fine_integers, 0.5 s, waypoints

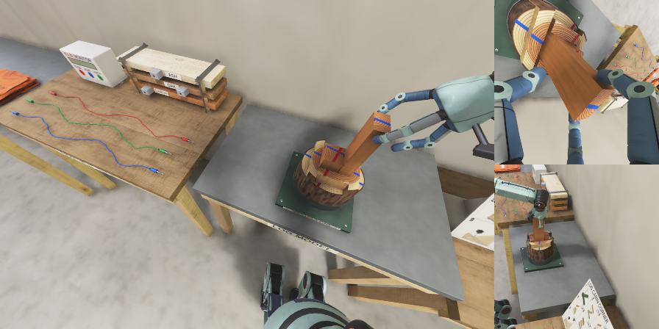R 385 -14 1134, 9 55 -83, 14 82 56, 75, tips 0 -54 147, 36 18 148, -38 18 148. Base. Camera 47 226 1417, 54 12 -83, 22 -97 0
38524,-1382,113443,2433,29490,9077,7476,0,-5363,14654,3617,1777,14833,-3841,1751,14777,0,0,0

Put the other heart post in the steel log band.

38478,-1566,104823,2388,29494,9079,6033,0,-5368,14651,2538,1676,14674,-2771,1621,14671,1,0,-1
